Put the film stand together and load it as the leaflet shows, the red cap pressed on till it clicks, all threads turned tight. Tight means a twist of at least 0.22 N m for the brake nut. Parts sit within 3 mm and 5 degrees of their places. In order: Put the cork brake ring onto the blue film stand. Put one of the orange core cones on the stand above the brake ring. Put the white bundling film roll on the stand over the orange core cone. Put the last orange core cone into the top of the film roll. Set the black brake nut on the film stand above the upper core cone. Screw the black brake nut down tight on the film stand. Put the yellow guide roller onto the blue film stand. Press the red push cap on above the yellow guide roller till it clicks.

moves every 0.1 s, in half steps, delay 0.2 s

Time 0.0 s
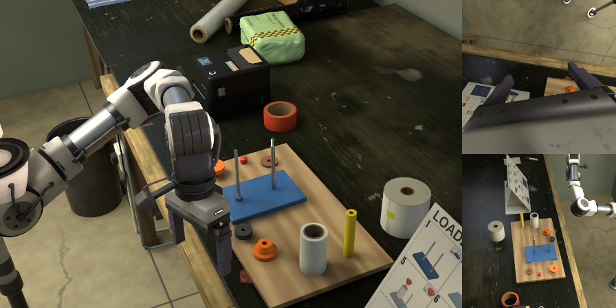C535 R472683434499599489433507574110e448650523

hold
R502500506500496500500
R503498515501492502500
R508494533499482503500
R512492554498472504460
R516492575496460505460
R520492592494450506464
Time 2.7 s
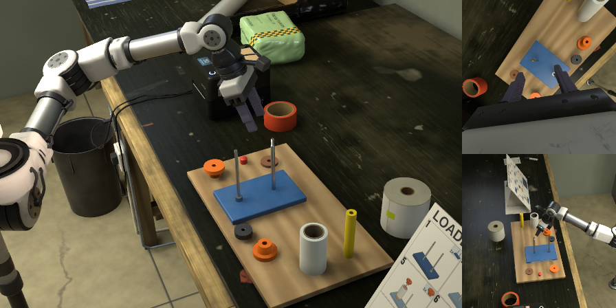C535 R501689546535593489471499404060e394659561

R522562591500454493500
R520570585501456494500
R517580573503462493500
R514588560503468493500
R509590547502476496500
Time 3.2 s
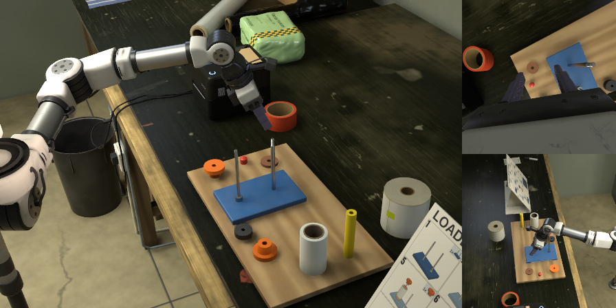C535 R508706574542590508520500402060e394665562

R507586529503484498500
R506574516502492499500
R503558508502496499500
R502542503
R500526500
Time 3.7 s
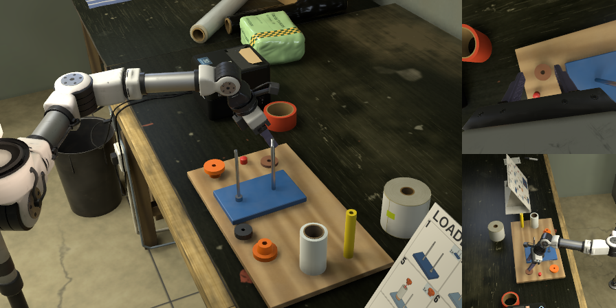C535 R510728584542589516536500407060e395674564

R500514500
R500506500
hold
hold
hold
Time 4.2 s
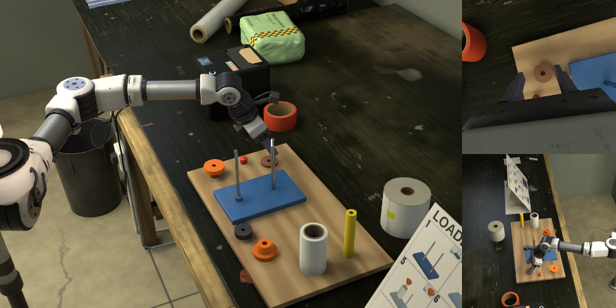C535 R510733584542589517536500407060e395678564

R502508499
R504518495
R504536495
R504546495
R503540498
R502524499500500500460
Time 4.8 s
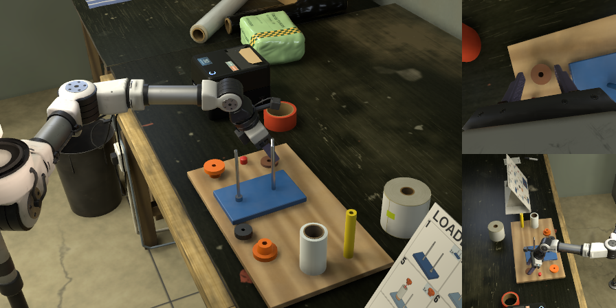C535 R510738583542589517536500407060e396679564

R500510500500500500460
R500506500500500500460
R500504500500500500460
R500502500500500500490
R500502500500500500490
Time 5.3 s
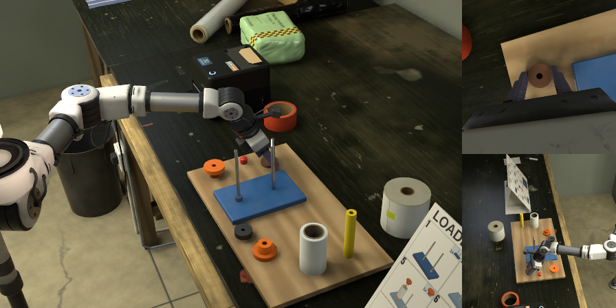C535 R511743583542589517536500407047e397682564

R500502500500500500490
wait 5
R500494500
R500482500
R499460498500498500500
R499440496500496500500
R498422487500490500500
R497412478500484500500
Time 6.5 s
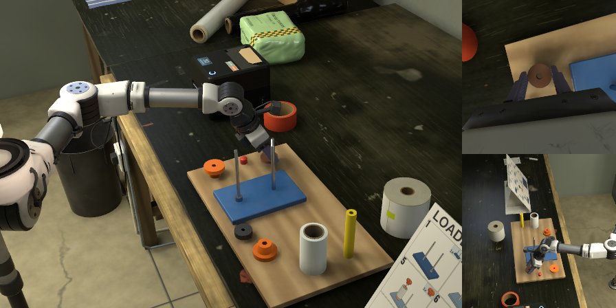C535 R511737583542589517537500407047e396680564

R495406467500478500500
R493408457500472500500
R492412448500464500500
R490418442500460500500
R489424436499456498500
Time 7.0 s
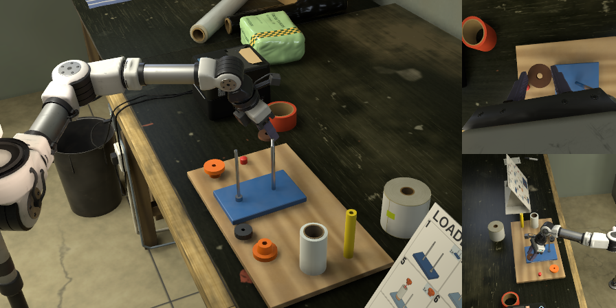C535 R509714574538589525555500416047e396666562

R487432430500454500500
R487442427498452501500e539470479
R487452430498452501500e544482480
R487468437500456500500
R488478443500462500500
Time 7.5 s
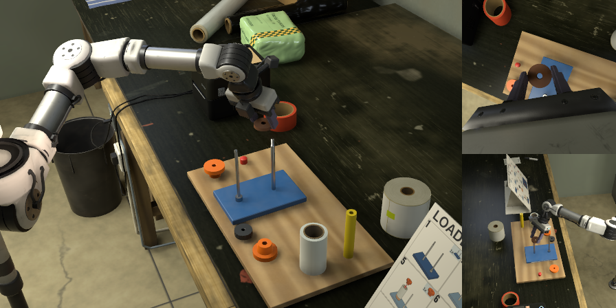C535 R506697558527589537581500442047e403651557

R491494453500470500500
R495506467500478500500
R497512481500488500500
R499512491
R499508498498498501500
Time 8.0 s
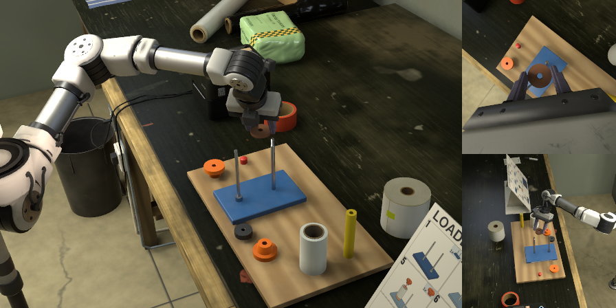C535 R503693544514589544595500470047e411646552

hold
hold
hold
hold
R509500506
R517500515
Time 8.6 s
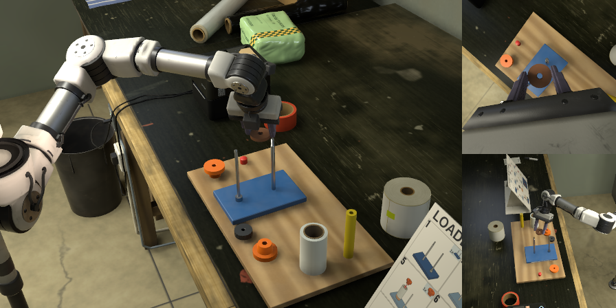C535 R503694543512589544596500473047e412647551

R527506523
R533514528
R525526524
R514536514
R506538506
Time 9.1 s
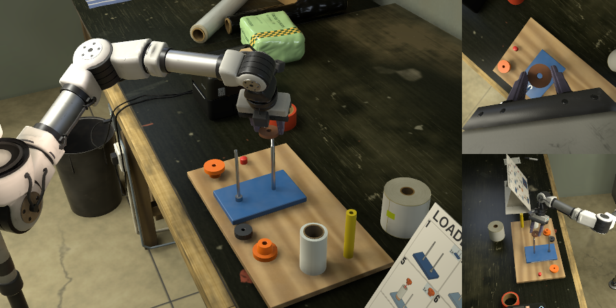C535 R509696549512589543596501473047e416649551

R501534502
R500534500
R500540500
R500548500
R500556500
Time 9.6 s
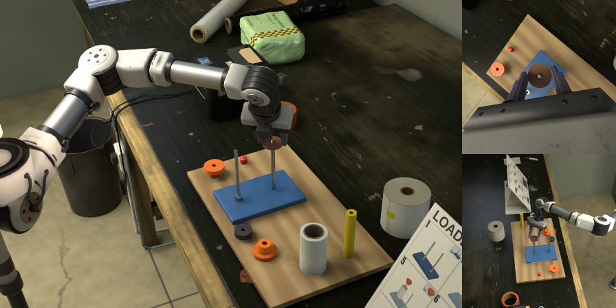C535 R510706550512589544596500473047e417653552

R500570500
R500582500
R499586498500502500500
R499582498
R502568499
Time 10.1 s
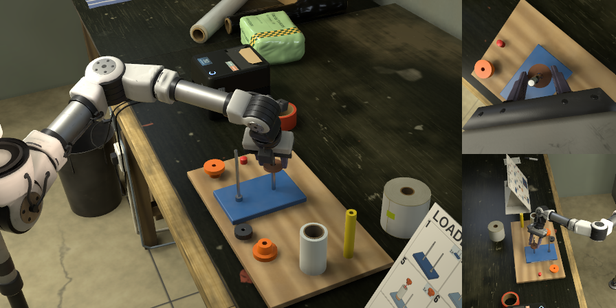C535 R510724550512589544596500473047e418661554

R500554500
R499536498
R499520498502500499513
R500510500
hold
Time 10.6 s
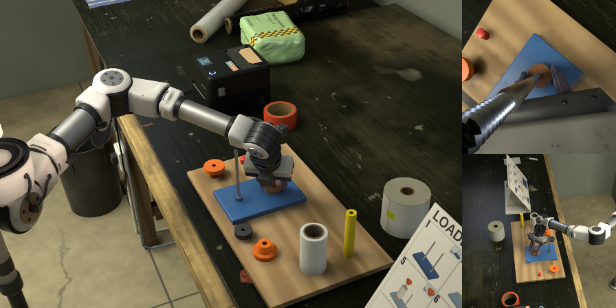C535 R510739550512589544596500472047e420669555

hold
hold
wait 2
R502504499498500501500
hold
hold
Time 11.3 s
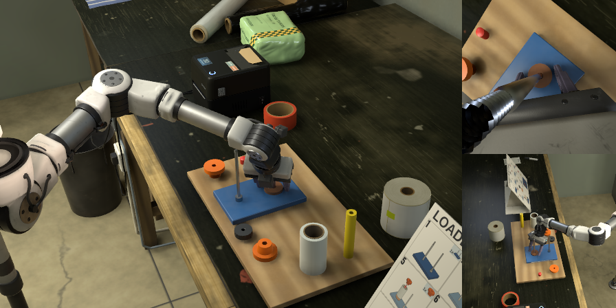C535 R510739550513589544596500472059e420669555

R501496494500502500500
R498486487500508500509
R496474469500522500500
R494468451500536500500
R494470437500548500500
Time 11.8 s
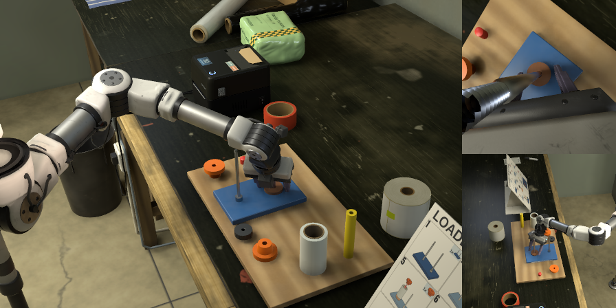C535 R510738548514589543595500470060e419669555

R494476425499558503500
R491480422499562503500
R490484420500564500500
R490488420499564498500
R491490417498564501500
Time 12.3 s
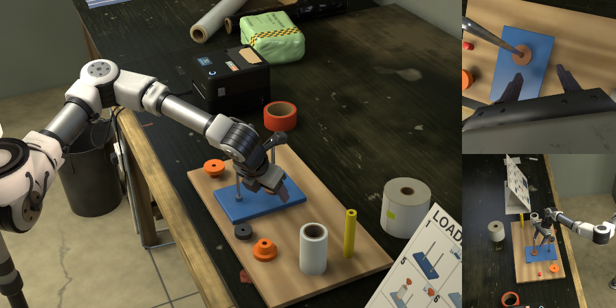C535 R508731531531589533572501431068e413664557

R490492420498562501500
R490494420500562500500
R489500428500556500500
R490502437500550500500
R492504448498542501500
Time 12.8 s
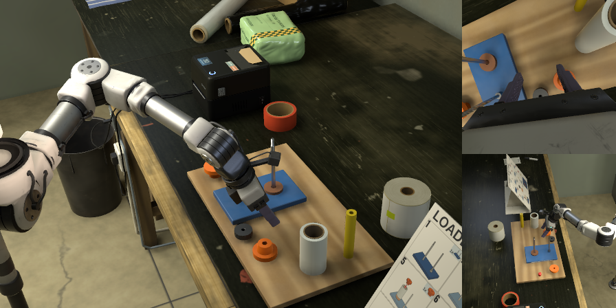C535 R505728510544589510522501402068e408664558

R492506459498532501500
R494508473500520500500
R497510485500512500500
R500506493
hold
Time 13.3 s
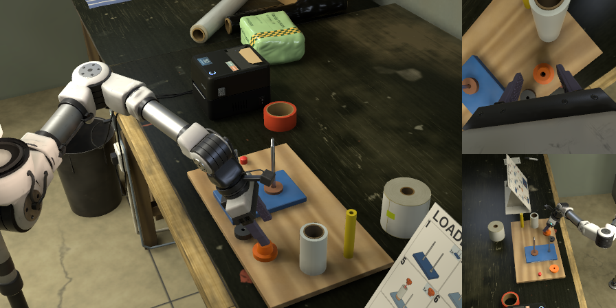C535 R503729497545589495488501401068e409666559

R500500500
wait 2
R498506501
R498514501
R498528501
R500540500
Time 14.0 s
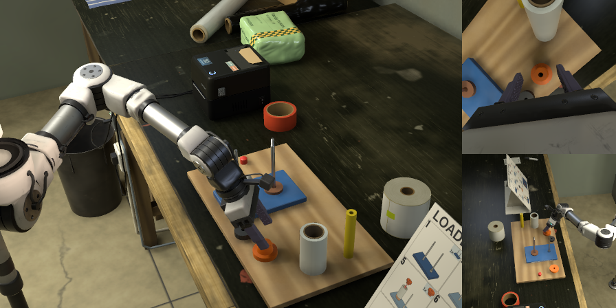C535 R503731496545589494485500401068e409667559

R500546500
R499542498
R499530498
R500518500500500500460
R500510500500500500460
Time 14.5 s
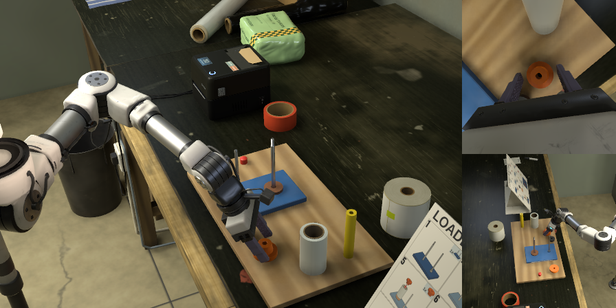C535 R503740496545589494485500401068e410672559

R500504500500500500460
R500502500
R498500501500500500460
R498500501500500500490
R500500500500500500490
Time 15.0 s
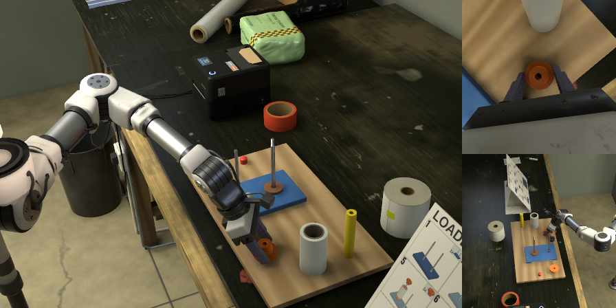C535 R503743496545589493485500401055e410674559

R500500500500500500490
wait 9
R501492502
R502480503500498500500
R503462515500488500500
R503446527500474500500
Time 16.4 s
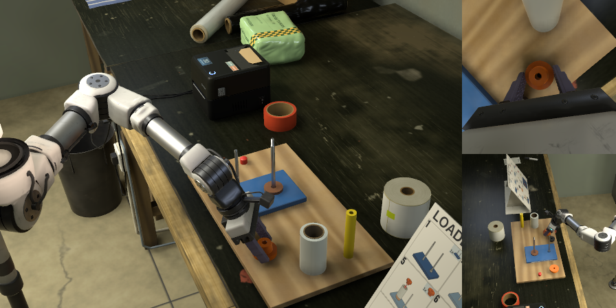C535 R502742497545589493485500401055e410674559

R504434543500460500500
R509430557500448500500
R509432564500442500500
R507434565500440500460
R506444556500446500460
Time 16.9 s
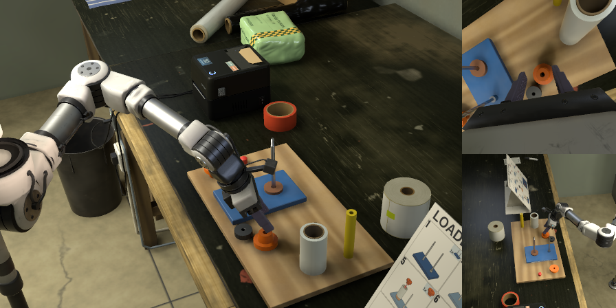C535 R504726507545589508519500402046e408665559

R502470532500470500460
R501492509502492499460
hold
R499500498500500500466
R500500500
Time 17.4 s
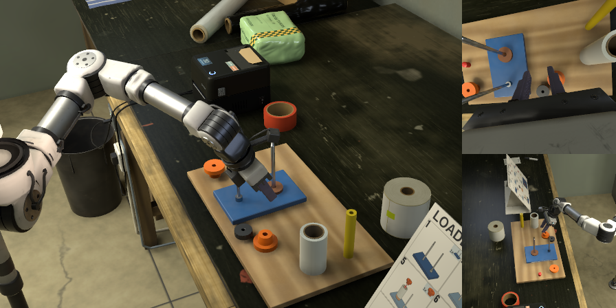C535 R505717516540589521547500412027e408658557

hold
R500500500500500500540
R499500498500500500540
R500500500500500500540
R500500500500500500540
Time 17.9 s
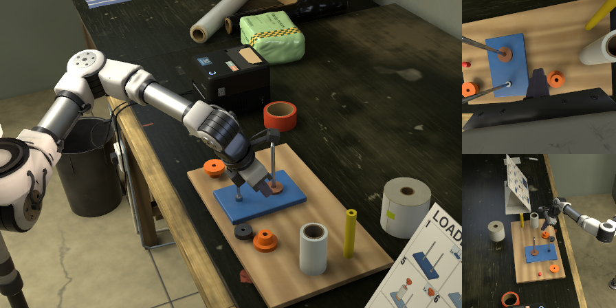C535 R505717516540589521547500412000e408658557

R500500500500500500540
R500500500500500500540
R500500500500500500527
hold
hold
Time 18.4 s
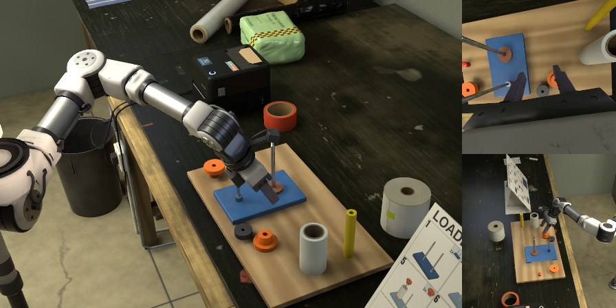C535 R505717516540589521547500412063e408658557

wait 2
R499504496500506500500
R498508489500514500500
R498516479500526500500
R497524471500536500500
R496532464500542500500
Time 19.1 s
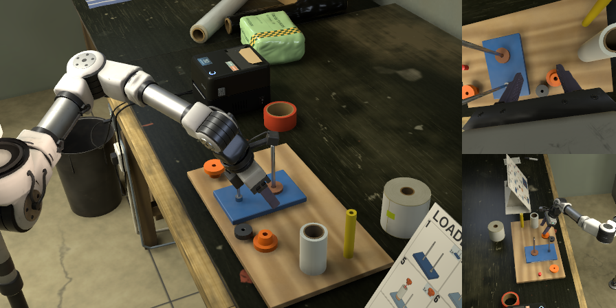C535 R504718515541589519543500410068e408658557

R495536463500544500500
R497538466500540500500
R497536473500532500500
R496528483500520500500
R497518492500510500500
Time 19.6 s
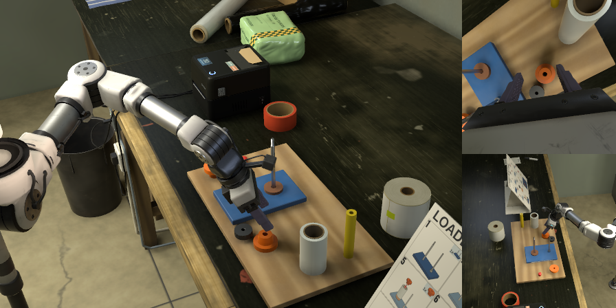C535 R503726506545589504508500400068e406665560

R499510498
hold
hold
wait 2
R502510499
R502524499
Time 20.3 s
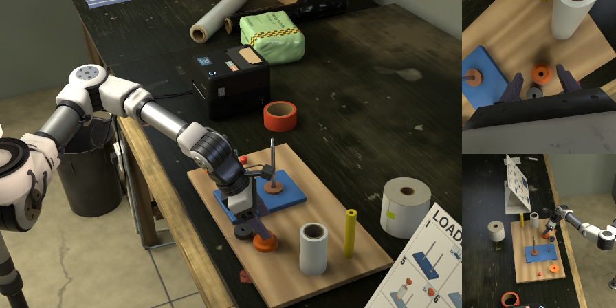C535 R503731504546589499498500400068e406668560

R499542498
R499554498
R499546498
R500530500500500500460
R500514500501500502460
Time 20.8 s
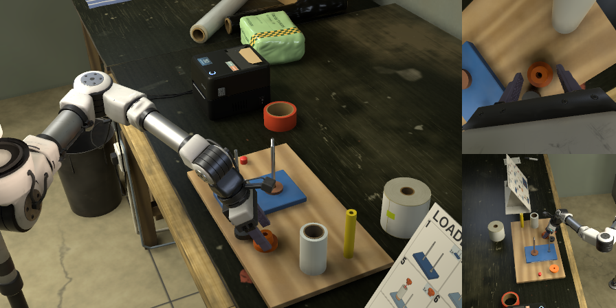C535 R503740504545589499498500400068e407673560

R500506500500500500460
R500502500500500500500
hold
R500500500500500500460
R501500502500500500490
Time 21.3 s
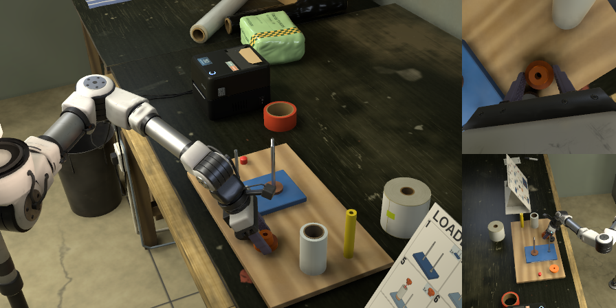C535 R503743504545589499498500400055e408675560

R500500500500500500490
R500500500500500500490
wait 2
R500490500
R499476503500498500500
R501452512500490500500
R503434522500478500500
R507418539500460500500
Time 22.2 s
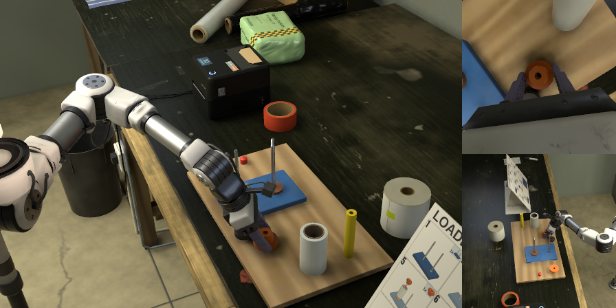C535 R503742504545589499498500400054e407674560

R507412553500446500500
R507416560500438500500
R505424562500436500500
R505432562500436500500
R505436562500436500500
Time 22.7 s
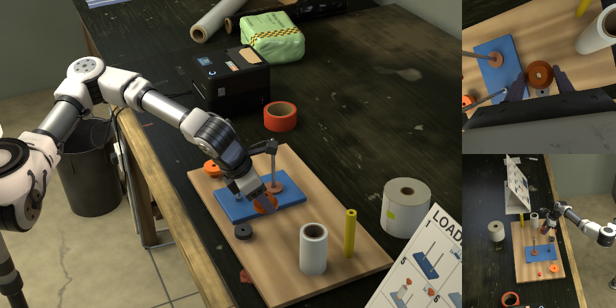C535 R504722513543589514531500405054e407662559

R504440560502438499500
R503446555503440501500e528486484
R503454551501446502500e530500487
R502464542500454500500
R500470533502464499500
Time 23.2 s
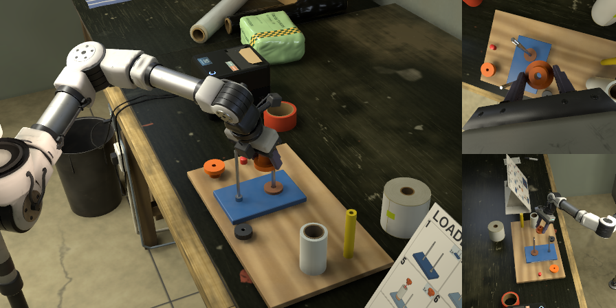C535 R505703531526589537582500442054e411652554

R499476524502472499500
R499486517500482500500
R501492512500488500500
hold
hold
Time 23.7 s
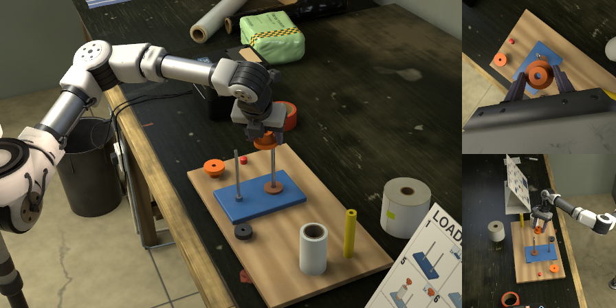C535 R506696539514589543595500470054e416650551

hold
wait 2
R504500509
R509502521
R515504533
R519508543
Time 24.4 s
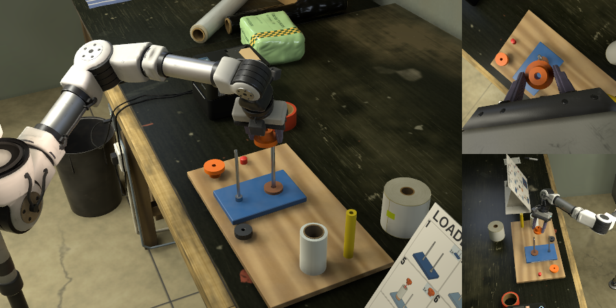C535 R506696540513589544596500472054e416650551

R516516535
R510526522
R505530511
R501532504
R500534500
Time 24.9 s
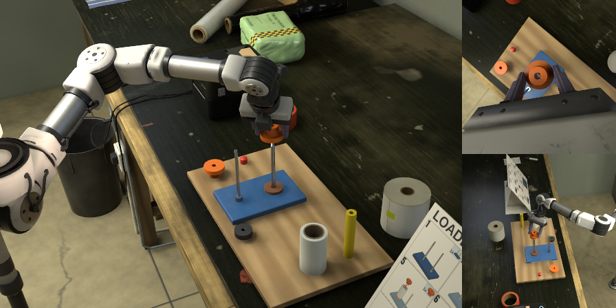C535 R510699549513589544596500473054e417653551

R500538500
R500544500
R499552498
R499566498
R500578500
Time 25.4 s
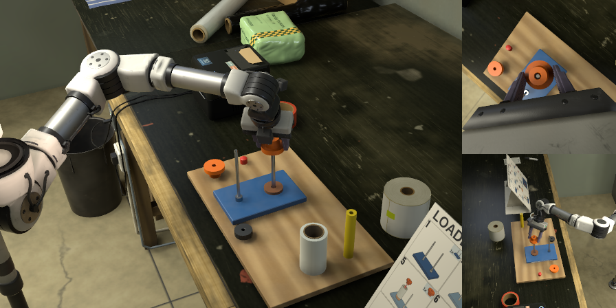C535 R510709549513589544596500473054e417657553

R500582500
R499578498
R499564498
R500550500
R500534500
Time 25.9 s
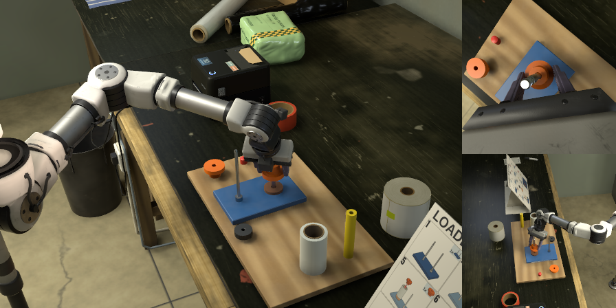C535 R510727549513589544596500473054e418666555

R500520500501500502514
R500508500
R500506500
hold
hold
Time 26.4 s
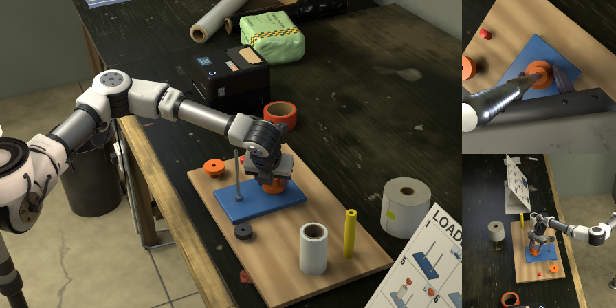C535 R510736549512589544596500473054e420670555

hold
hold
hold
hold
hold
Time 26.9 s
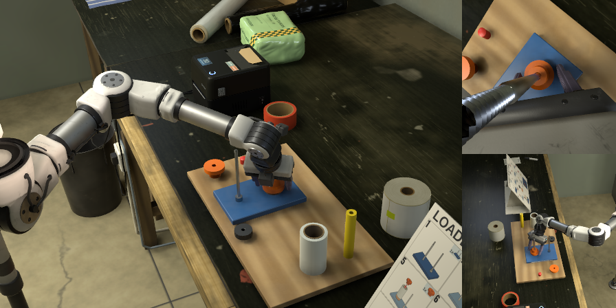C535 R510737549512589544596501473068e420670555

R499490496500502500500
R501478490
R503464476498508501500
R508452458498516501500
R516442434499528498500
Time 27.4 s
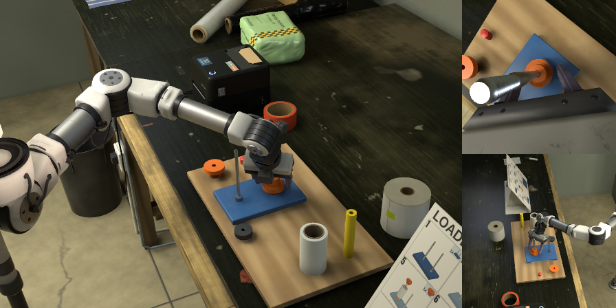C535 R510735548512589544596500472068e419669555

R523440415497538499500
R526446406498544501500
R529452402498546501500
R532458397498548501500
R532462397498550501500
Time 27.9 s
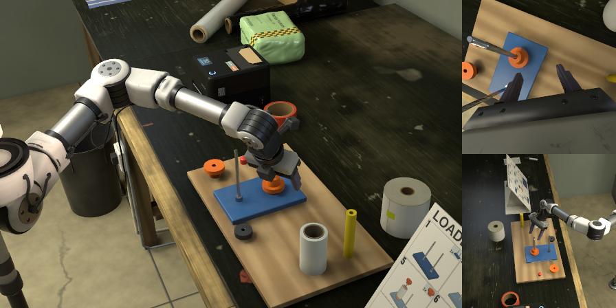C535 R515720528525590537582500443068e422662552

R532468392498552501500
R530474394499552503500
R530482401499548503500
R526490413498542501500
R520500429498534501500
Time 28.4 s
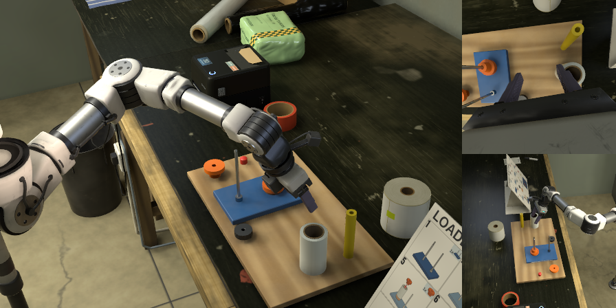C535 R523711502537590523551501414068e431659545

R515508447500526500500
R510514467500516500500
R504514485
R502508496499502498500
R500504500
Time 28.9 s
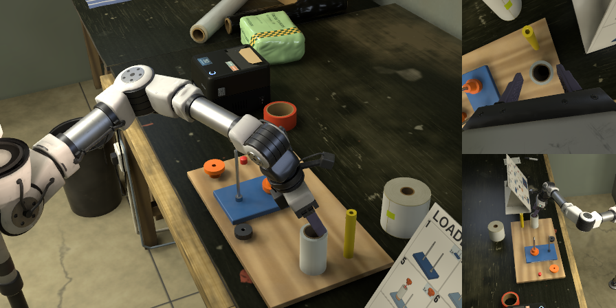C535 R527712485541591511525501403068e438661540

hold
hold
hold
R500506500
R498516501
R498530501
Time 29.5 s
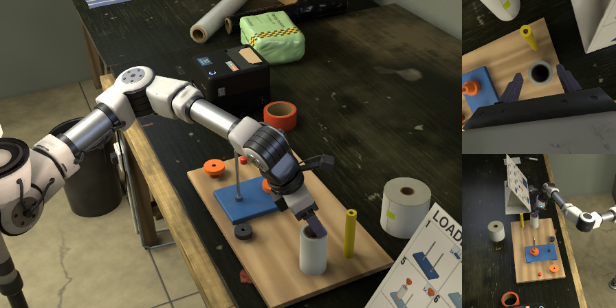C535 R528713485541590511524500403068e438661540

R498542501
R498550501
R500548500
R500536500
R500520500500500500460
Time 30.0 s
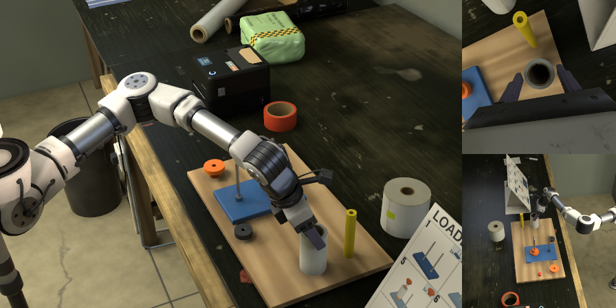C535 R527723485541590511525500403068e438665541

R500510500500500500460
R500504500500500500460
R500502500500500500460
R500500500500500500490
R500500500500500500490
